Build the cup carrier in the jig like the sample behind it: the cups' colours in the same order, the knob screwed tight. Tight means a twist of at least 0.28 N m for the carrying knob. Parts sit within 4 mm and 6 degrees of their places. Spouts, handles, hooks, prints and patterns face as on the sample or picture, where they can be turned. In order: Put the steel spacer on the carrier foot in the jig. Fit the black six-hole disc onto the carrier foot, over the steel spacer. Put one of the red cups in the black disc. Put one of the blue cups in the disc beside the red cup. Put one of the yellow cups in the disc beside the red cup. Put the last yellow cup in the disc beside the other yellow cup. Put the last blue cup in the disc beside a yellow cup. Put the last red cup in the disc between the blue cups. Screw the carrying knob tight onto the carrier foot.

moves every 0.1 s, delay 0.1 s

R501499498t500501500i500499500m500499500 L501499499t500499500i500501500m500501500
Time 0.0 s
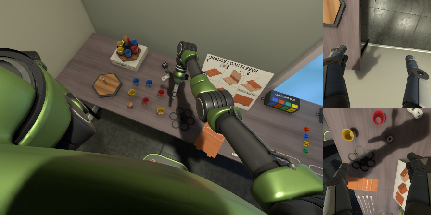C567 R524696367500600500534500594126t500425646i512574647m488574647e544617300 L345692349500600500466500406126t500575645i512426647m488426647e413635304

R501500498500501500500t500509500i500491500m500491500 L503500503501500501500t500491500i500509500m500509500
R502500498501502499500t500512500i500488500m500488500 L506501510503499502500t500488500i500512500m500512500
R503502498502504499500t500511500i500489500m500489500 L513503522506498503500t500489500i500511500m500511500
R505504498502506498500t500510499i500490499m500490499 L520504535509496504500t500489500i500511500m500511500
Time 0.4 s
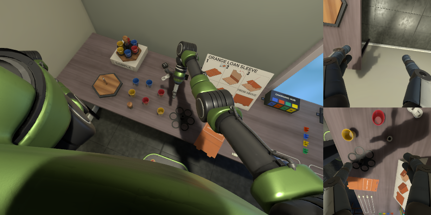C567 R524696367501600500535500594111t500435646i512563647m488563647e544617300 L346693352499600501466501406112t500565646i512436647m488436647e413635305

R506506498503509497500t500511500i500489500m500489500 L528506546511495504500t500489500i500511500m500511500
R508507498504511496500t500511500i500489500m500489500 L534506553513494504500t500489500i500511500m500511500
R508508496504513496500t500512500i500488500m500488500 L539506556514493504500t500489500i500511500m500511500
R509508496504514496500t500511500i500489500m500489500 L542505556515492504500t500489500i500511500m500511500
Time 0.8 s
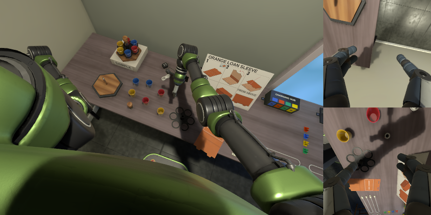C567 R526698367504600503544495590086t500448646i512551647m488551647e545620298 L355695367494599513471511405087t500553646i512449647m488449647e417635308

R509508495504514496500t500511500i500489500m500489500 L545505554515491503500t500489500i500511500m500511500
R509508495504515496500t500501500i500499500m500499500 L548504552515491502500t500499500i500500499m500500499
R508507494504515496500t500505500i500496500m500496500 L551504550514490500500t500496500i500503500m500503500
R508507493504515497500t500501500i500500499m500500499 L553503548514489499500t500496500i500504500m500504500
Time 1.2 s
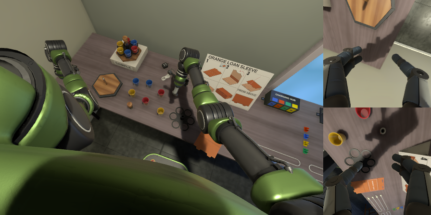C567 R528701366509599506557489581068t500457646i512542647m488542647e546626293 L369697385488595528480525405069t500544646i512457647m488457647e423635311

R508506492504515497500t500505499i500496499m500496499 L556503545513489498500
R508506491503516497500t500503500i500496500m500496500 L558502542512488497500t500500499i500501500m500501500
R507505490503516498500t500504499 L561502539512488496500t500495499i500504500m500504500
R507504490503516498500t500508499i500494500m500494500 L563502536511487496500t500499500i500501500m500501500
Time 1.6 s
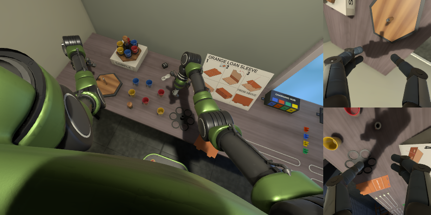C567 R531703364514599508570484570060t500461645i512538646m488538646e548631287 L386698400486591539493538408062t500540645i512461647m488461647e430636315

R507504488503516498500t500503500i500498500m500498500 L565503532510487495500t500495500i500504500m500504500
R507503488503516499500t500499500i500501500m500501500 L567502528509487494500t500500501i500501500m500501500
R506502487503516499500t500496501i500502500m500502500 L568502524508486493500
R506502487503516499500 L570502520507486492500t500501500
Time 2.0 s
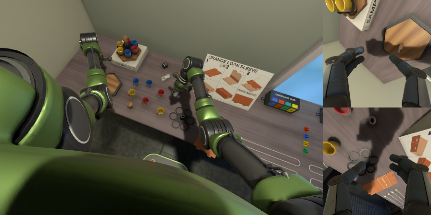C567 R533705361517598508581481556054t500464645i512536646m488536646e549636281 L406699411484587546508548413056t500537646i512464647m488464647e437636317

R505501486502516500500 L571503516505485492500
R505501486502516500500 L572504511504485491500
R505501485502516500500 L573504507502485491500
R504500484502516501500 L573504503501485491500
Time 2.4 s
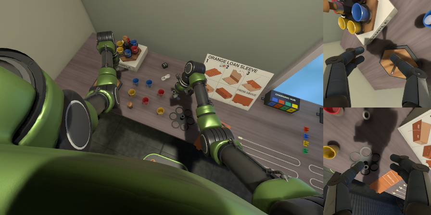C567 R534705357519598507589479540057t500462646i512537646m488537646e550640275 L429700417483586548527551418057t500537646i512464647m488464647e444636318

R503499484502516501500 L573504499500485490500
R503499483501516502500 L573504494499485490500
R503498483501516502500 L572505490497485490500
R502497482501516502500 L572505486496485490500
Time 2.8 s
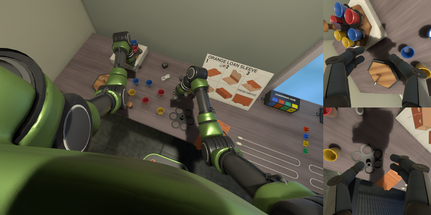C567 R535705352519598505595480523057t500462646i512537646m488537646e551644268 L452702417484588545545547424057t500537646i512464647m488464647e452637318

R501497482501516502500 L571505482495485491500
R501496481501516503500 L570504479494486491500
R501496481501516503500 L569504476492486491500
R500495481500516504500 L568503473491486491500
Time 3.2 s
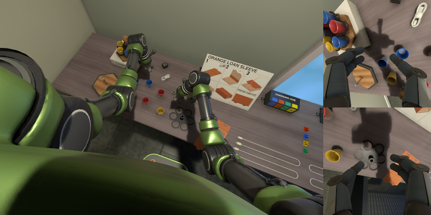C567 R535704347517598503598482506057t500462646i512537646m488537646e552647261 L474704412486592538561538431057t500537646i512464647m488464647e459637317

R499495481500516504500 L566503469490487492500
R499493481500516504500 L565502466489487492500
R498493480500515505500 L563502464489488493500
R498492480500515505500 L561501462488488493500
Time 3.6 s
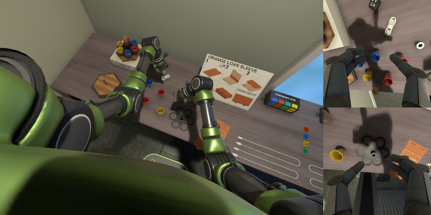C567 R535703341513599500598487488057t500462646i512537646m488537646e553650253 L495705402489596525574525437057t500537646i512464647m488464647e465637316

R498493482500514505500 L558501460487489494500
R498493483500512504500 L555500459487489495500
R498494486500510504500 L547500463488491496500
R498495489500508503500 L537499469490493497500
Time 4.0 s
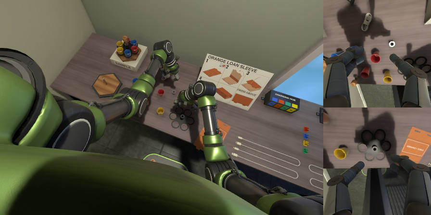C567 R534701336509600499596491475057t500462646i512537646m488537646e554652246 L512706391493599513582513444057t500537646i512464647m488464647e471638314

R498496492 L524499478493495498500
R499497496500503501500
L505499494
hold
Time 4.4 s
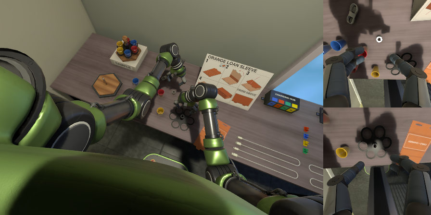C567 R533700334506600498595494468057t500462646i512537646m488537646e554652243 L521706383494600503586507449057t500537646i512464647m488464647e474638312

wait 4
R499499498
L499498498
hold
R500500498
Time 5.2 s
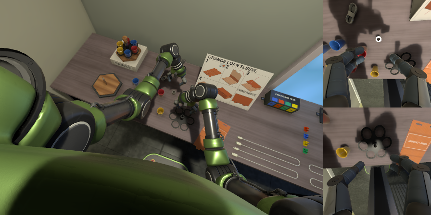C567 R533699333506600498594494468057t500462646i512537646m488537646e554652243 L522706383495600503586506449057t500537646i512464647m488464647e474638312

hold
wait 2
L500500499
R500504499e500505502 L500504499e501504502
R500512499e500512502 L500512499e501511502
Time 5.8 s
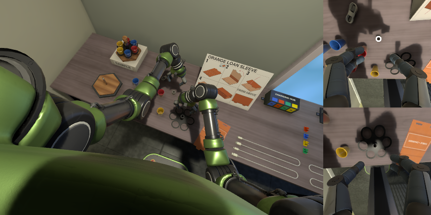C567 R533700333506600498594494468057t500462646i512537646m488537646e554652243 L522706383495600503586506449057t500537646i512464647m488464647e474638312

R500521499e500520502 L500521499e501519502
R500529499e500525501 L500529499e501524502
R500533499e500528501 L500532499e501526502
R500531499e500528501 L500531499e501527502
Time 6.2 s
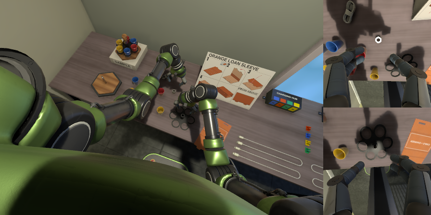C567 R533700333506600498594494468057t500462646i512537646m488537646e555653243 L522706383495600503586506449057t500537646i512464647m488464647e474639312

R500529499e500528501 L500529499e501527502
R500528499e500528501 L500527499e500527502
R500528498e500528501 L500527498e500527501
R500527498e500528501 L500526499e500527501
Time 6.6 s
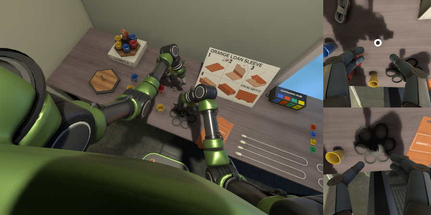C567 R533701333506600498594494468057t500462646i512537646m488537646e554652243 L522708383495600503586506449057t500537646i512464647m488464647e474638312

R500523499e500528502 L500523499e500528501
R500517499e500524503 L500517499e500524501
hold
R499503499
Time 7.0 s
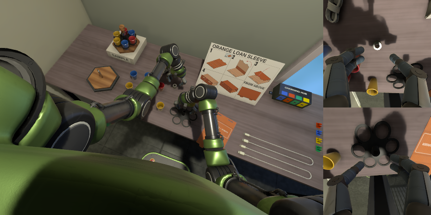C567 R533700333506600498594494468057t500462646i512537646m488537646e555652243 L522706383495600503586506449057t500537646i512464647m488464647e474638312

hold
hold
R500500499
hold
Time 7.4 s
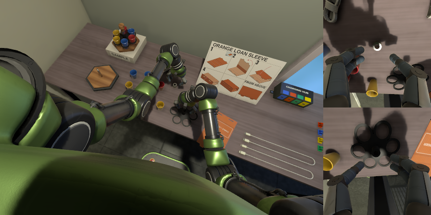C567 R533699333506600498594494468057t500462646i512537646m488537646e554652243 L522706383495600503586506449057t500537646i512464647m488464647e474638312

hold
R500497499t500505500i500495500m500495500 L500506501500494499500t500495500i500505500m500505500
R500494499 L501512503500488499500
R500490500500501500500t500505500i500495500m500495500 L501519504500485499500t500495500i500505500m500505500
R500489501500502500500i500499500m500499500 L501521504500485500500t500495500i500505500m500505500
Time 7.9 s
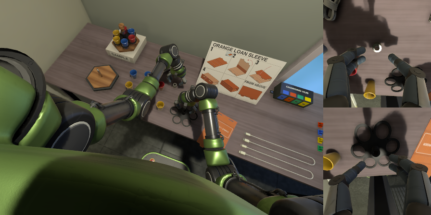C567 R533699333506600498594494468050t500466646i512533646m488533646e554652243 L522708383495600502589505455049t500533646i512467647m488467647e474638312

R501492502500504500500t500506499i500496500m500496500 L500521503501488500500t500495500i500505500m500505500
R501498503500506500500t500503499i500499500m500499500 L500520501501492500500t500495500i500506500m500506500
R501504503500509500500t500500499i500499500m500499500 L500518500t500495500i500506500m500506500
R501509503500510500500t500498500 L500515499t500495500i500506500m500506500
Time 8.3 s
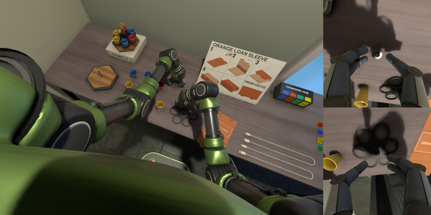C567 R534697334506600498593494463043t500470645i512531646m488531646e554652243 L522715384495600502594505467038t500528646i512473647m488473647e474638312

R501512503500510500500 L500510499t500495500i500506500m500506500
R501514502501510500500 L500507499t500495500i500506500m500506500
R500514501501508500500 Lt500495500i500506500m500506500
R500514500501507500500 Lt500495500i500506500m500506500
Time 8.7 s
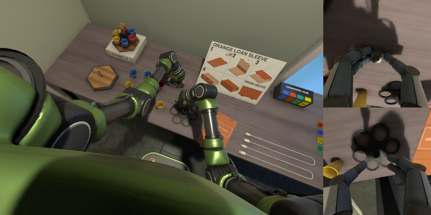C567 R534700335505600497588494453045t500469645i512531646m488531646e554652243 L523719385495600502594505467025t500522646i512480647m488480647e474637313

R500513500 Lt500495500i500506500m500506500
R500511500 Lt500499500i500506500m500501500
R500507499500501500500 Lt500499499i500501499m500502499
R500504499 Lt500494498i500503498m500505498
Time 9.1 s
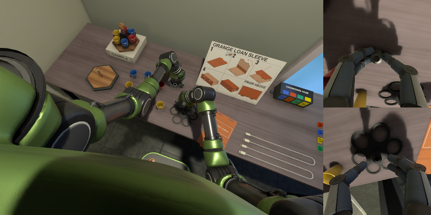C567 R534705336505600497586494449045t500469645i512531646m488531646e554652242 L523719385495600502594505467019t500520646i512485647m488483647e474637314

Lt500490496i500505497m500508497
L500498499t500487495i500508497m500510496
L499491499
L497482499500499500500
